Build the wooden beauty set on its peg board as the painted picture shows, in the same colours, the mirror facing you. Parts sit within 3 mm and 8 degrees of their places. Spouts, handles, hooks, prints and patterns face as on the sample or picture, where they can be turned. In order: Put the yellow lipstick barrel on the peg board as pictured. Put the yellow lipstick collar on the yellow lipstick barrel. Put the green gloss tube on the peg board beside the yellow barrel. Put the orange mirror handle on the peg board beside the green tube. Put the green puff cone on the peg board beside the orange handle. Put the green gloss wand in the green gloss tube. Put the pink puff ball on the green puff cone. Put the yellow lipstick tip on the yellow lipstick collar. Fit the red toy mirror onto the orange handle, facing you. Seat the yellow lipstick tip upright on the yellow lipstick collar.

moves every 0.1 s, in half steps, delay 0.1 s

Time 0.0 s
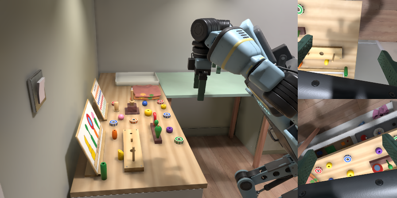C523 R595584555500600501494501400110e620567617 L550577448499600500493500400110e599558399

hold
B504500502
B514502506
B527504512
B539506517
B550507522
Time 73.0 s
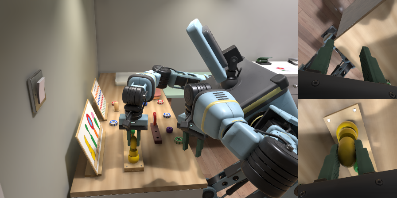C523 R492639458499600501400499501025e519588529 L545623426499600500431500572044e572581354

R500518500
R502508500
hold
hold
R502506500
R502508500
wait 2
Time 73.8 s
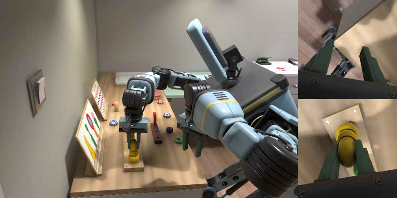C523 R492642458499600500400499501025e519589530 L545624425500600500431500572044e572581354

R502506500500498500521
R502500500
R502478500
R500452500
R500428500
R501422506502500500513
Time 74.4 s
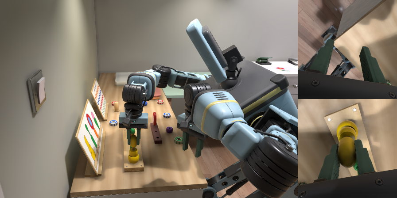C523 R492632458499600500400499500026e520585529 L545624425500600500431500572044e572581354

R508430527
R515444552500498500500
R520474577
R525500591500496500500
R526512595500494498500e499498604
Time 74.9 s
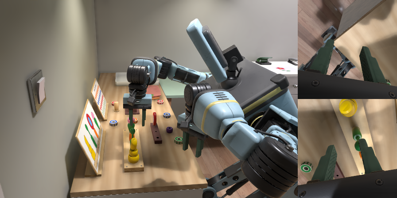C523 R498622476499600500400499497038e520579546 L545624425500600500431500572044e572581354

R528516594500496498500e505504603
R528516596500496500500e511508600
R528516596502496500500
R528516596502496498500
R526518597500494498500
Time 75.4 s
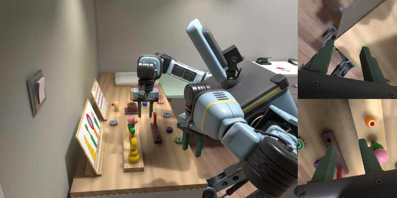C523 R506626503500600500400500493038e524581574 L545624425499600500431500572044e572581354

R526516595
R528516594502496500500
R528516596502496500500e548514584
R526516595502496500500
R523512579500496500500
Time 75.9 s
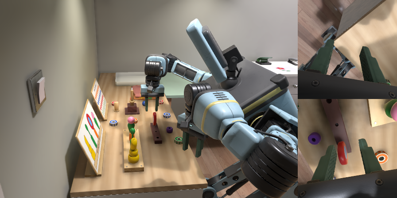C523 R513631529499600500401499489038e536587599 L545623425499600500431500572044e572581354

R517510560
R509506533502498498500
hold
hold
hold
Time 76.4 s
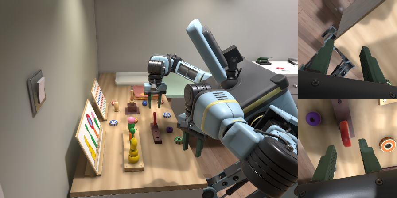C523 R515632535500600501401500487038e541590606 L545624425500600500431500572044e572581354

R502520502
R505542503500498502500
R505554503
R502558502
R502558502e501518504
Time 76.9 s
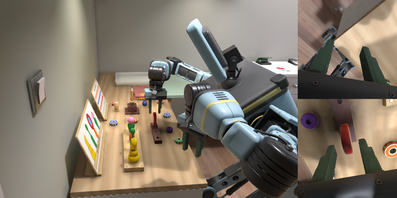C523 R516644535499600501401500487038e541595607 L545624425500600500431500572044e572581354

R500552500
R500534500
R500520500
hold
R500502500
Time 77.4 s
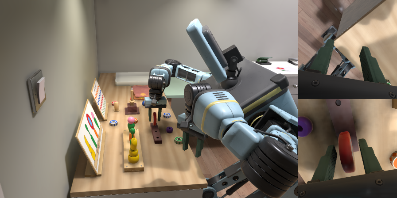C523 R516651535499600501401500487038e541597607 L545624425500600500431500572044e572581354

R500500500500500500462
hold
hold
hold
hold
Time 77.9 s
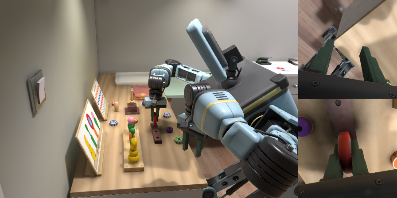C523 R516651535499600501401500487013e541597608 L545624425500600500431500572044e572581354

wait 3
R500480500
R500460500
R500450498
R498448498
R494450493
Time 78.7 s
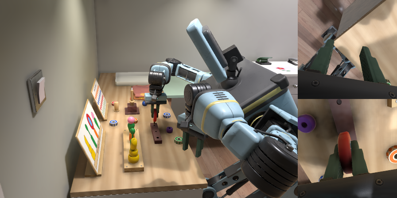C523 R516641535499600501401499487013e541594607 L545624425500600500431500572044e572581354

R490452484e488474482
R478454464e475468466
R464460444e460470447
R452472428e450476429
R444482418e448482419
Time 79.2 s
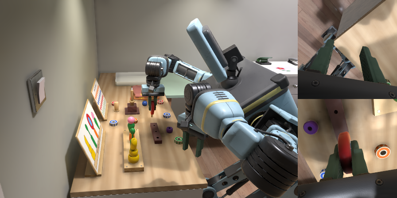C523 R510630526500600501401500487013e533586595 L545624425500600500431500572044e572581354

R441484414498502500500e451486410
R443484414e459484411
R443486414
R444488416
R456506436
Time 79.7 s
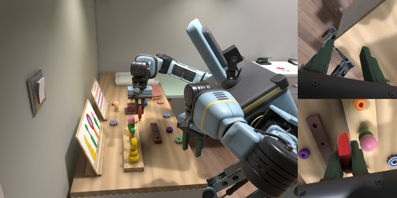C523 R492625500500600500401500488013e522583569 L545624425500600500431500572044e572581354

R471520457
R486516481
R495506495
R500500500500500500500
hold
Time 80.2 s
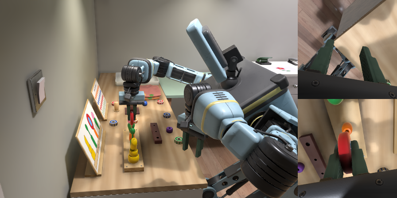C523 R488628494500600500401500488013e520584563 L545624425500600500431500572044e572581354

R500502500
R500516498
R500530498
R500530498
R500524500
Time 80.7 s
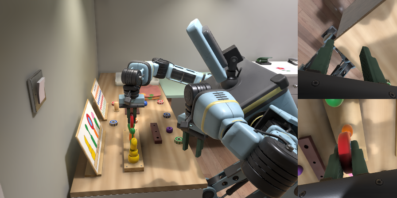C523 R488634493500600500401500487013e519587563 L545624425500600500431500572044e572581354

R502520500
R502516500
R500514500
R498514500
R500514500
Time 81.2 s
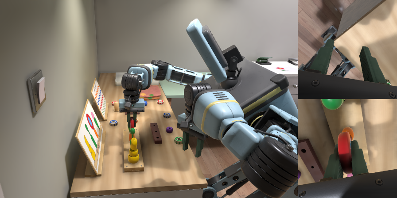C523 R488638493500600500401500488013e519589563 L545624425500600500431500572044e572581354

R500514500
R500508500
R500506500
hold
hold
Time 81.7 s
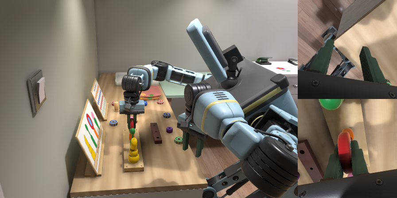C523 R488639494500600501401500488013e519590563 L545624425499600500431500572044e572581354

hold
R500506498500500500525
R500504498
hold
hold
R500484500
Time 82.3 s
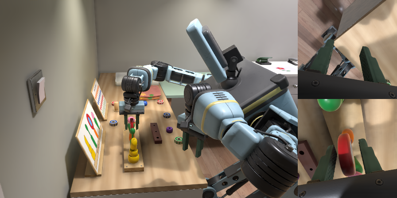C523 R488639493500600501401500488038e518590563 L545624425500600500431500572044e572581354

R500458500
R500434500
R500422502
R510422516e514458509
R525432542e520462537
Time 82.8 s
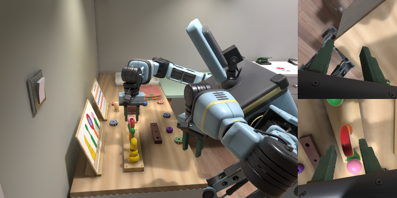C523 R488624494499600501401500488038e521581563 L545624425500600500431500572044e572581354

R538448566e524478565
R545462580e529488580
R542482575e530496577
R532504557
R521514534
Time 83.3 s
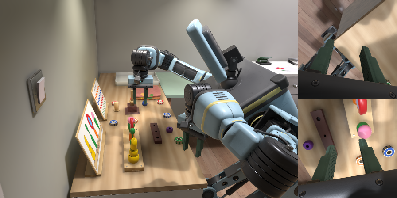C523 R499614512499600500401499488038e528579582 L545624426500600500431500572044e572581354

R509510514
hold
hold
R496504470500498500508
R494508440500494500500
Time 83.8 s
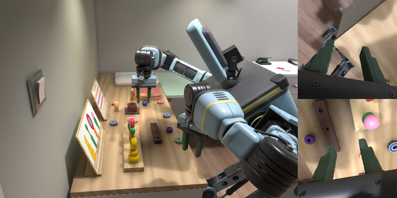C523 R501616514499600501401499488038e527579582 L545623425500600500431500572044e572581354

R490510414500492500500
R489510400500490500500
R488512396500490500500e476496405
R489514396500490500500e484494403
R489514398498488500500
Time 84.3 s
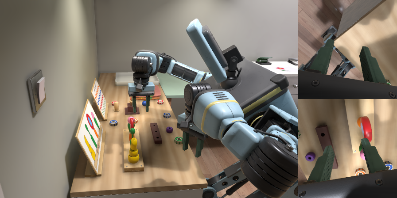C523 R498619489500600501402500479046e521578557 L545623425500600500431500572044e572581354

R489512398498488500500
R489512398500490500500
R489512400500490502500
R490512414498492502500
R492508434498494500500
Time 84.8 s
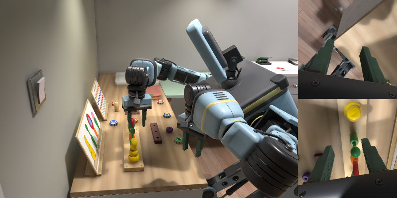C523 R495622461500600501405500469046e521581530 L545624425500600500431500572044e572581354

R497504464500496500500
hold
R498500500
hold
R500502500
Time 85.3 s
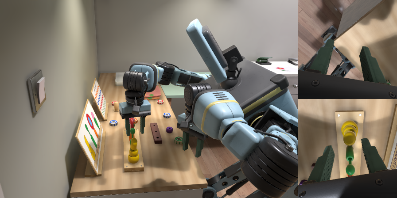C523 R494623455500600501406500467046e523582524 L545624425500600500431500572044e572581354

R496510503498506500500
R493522508498514500500
R493538508500512500500
R497548505500508500500
R498552500
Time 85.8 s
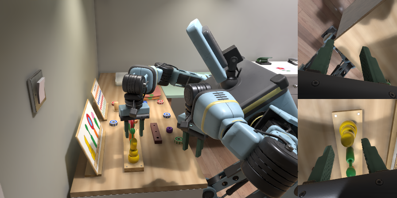C523 R493630456500600500403500475046e521585527 L545624425500600500431500572044e572581354

R500548500
R500534500
R500518500
R500508500
hold
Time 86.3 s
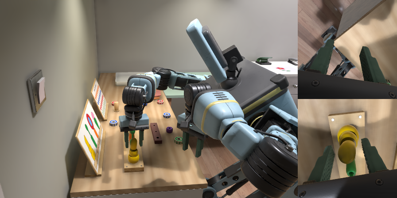C523 R493639456500600500403500475046e519589527 L545624425500600500431500572044e572581354

hold
R500500500500500500467
hold
hold
hold
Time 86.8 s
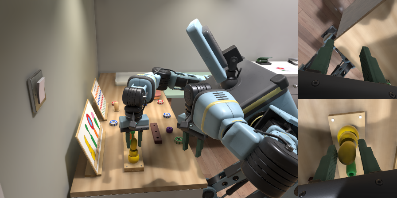C523 R493639456500600500403500475026e519589528 L545624425500600500431500572044e572581354

hold
hold
R500498500496502499500
R500498502489502498500
R498498502483504495500
R498500502476506493500
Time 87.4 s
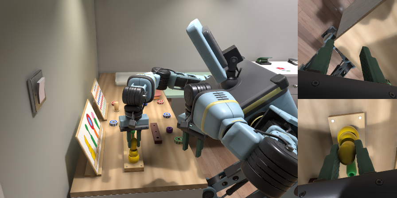C523 R493638456501600492403499477025e518591532 L545624425500600500431500572044e572581354

R498500502474506493500
R498498502474506493500
R498500502480506494500
R498502502487504497500e497506525
R500508500
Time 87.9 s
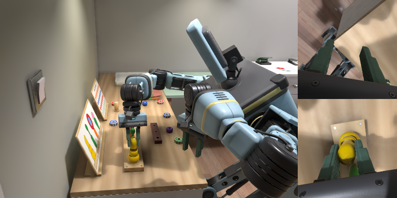C523 R493638456506596472402501482025e516595543 L545624425500600500431500572044e572581354

R500512500
R500516500500500500500
R500514500
R500508500
R500508500
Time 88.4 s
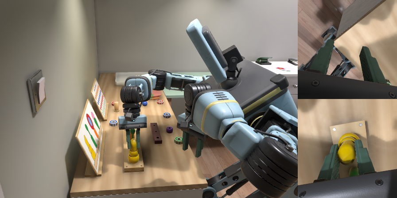C523 R493641456506595471402501482025e516596544 L545623425499600500431500572044e572581354

hold
hold
R500506500500506500500
R500504500500510500500
hold
R500504500500502500521
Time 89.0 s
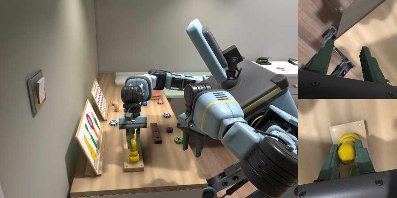C523 R492641456505595470401501487025e516596544 L545624425500600500431500572044e572581354

hold
hold
hold
hold
hold
R500496500
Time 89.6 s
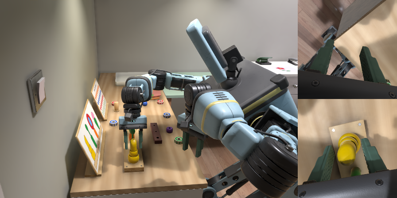C523 R493641456505595470401501487046e516596544 L545624425500600500431500572044e572581354

R500474500
R500448500
R500430500
R502426502502500500500
R509434506511500502500
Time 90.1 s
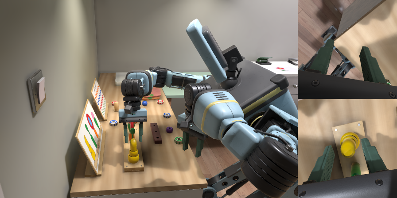C523 R493629456504595470401501487046e517589543 L545624425500600500431500572044e572581354

R517446513521500504500
R522456518527500504500
R523466520532500506500
R520474518529500504500
R517480513521500504500
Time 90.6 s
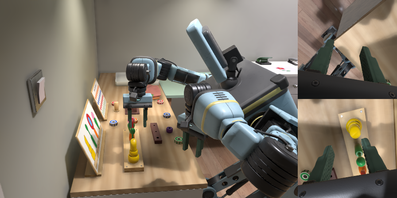C523 R498616461500600493401499487046e521578535 L545624425500600500431500572044e572581354

R510488508513500501500
hold
hold
hold
hold
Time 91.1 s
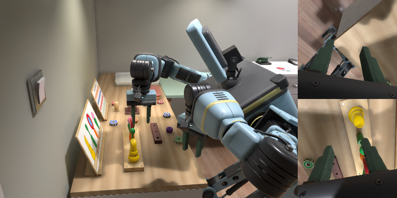C523 R499614462500600501401500487046e522576533 L545624425500600500431500572044e572581354

hold
hold
hold
hold
hold
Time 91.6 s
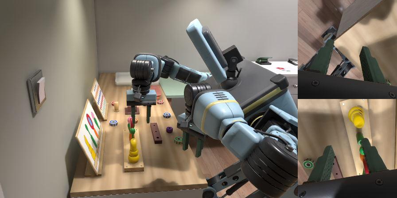C523 R499614462500600501401500487046e522576533 L545624425500600500431500572044e572581354

hold
hold
hold
hold
hold
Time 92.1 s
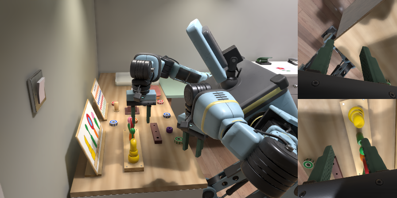C523 R499614462500600501401500487046e522576533 L545624425500600500431500572044e572581354

done
